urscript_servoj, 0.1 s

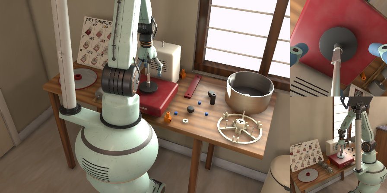R joints -11 12 131 -5 29 -79, 334 64 180, 1 -1 -100, -6 100 -1, 106, tips 0 -61 147, 53 30 147, -53 30 147. Torso joints 278. Base. Camera -789 -484 979, 71 36 -61, 44 -90 -2
servoj([-0.1926, 0.2053, 2.2922, -0.0811, 0.5039, -1.3717])
rq_move(65)
set_thumb([0.000, -0.061, 0.147])
set_index([0.053, 0.030, 0.147])
set_middle([-0.053, 0.030, 0.147])
set_torso([0.278])
set_base([0.000, 0.000, 0.0000])

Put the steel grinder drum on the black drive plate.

servoj([-0.1604, 0.1500, 2.2783, -0.0637, 0.5710, -1.4036])
rq_move(102)
set_thumb([0.000, -0.049, 0.147])
set_index([0.043, 0.025, 0.147])
set_middle([-0.043, 0.025, 0.147])
